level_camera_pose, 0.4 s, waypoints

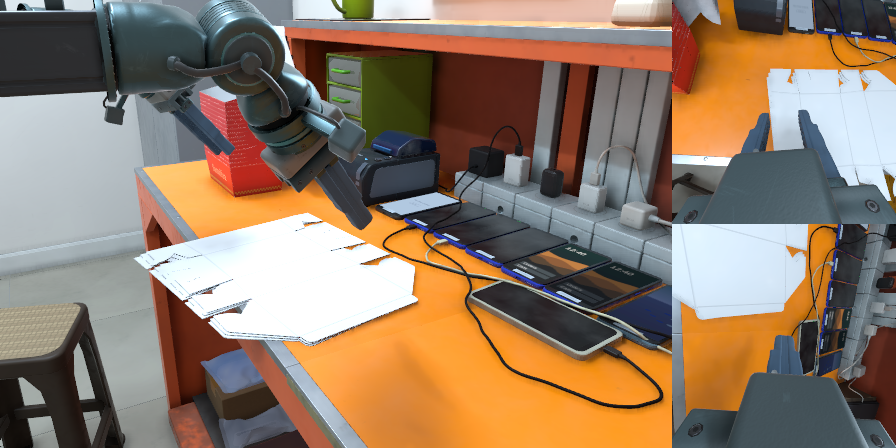R 24 213 584, 44 78 44, 69 -61 40, 0. L -192 209 911, 59 77 24, 57 -19 -80, 34. Camera 366, 0 36 93, 100 1 0
R506553396544578544569439540000 L452552478559577524557481420034

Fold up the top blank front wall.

R506572396545577545568438539000 L452571478560576525557481420034
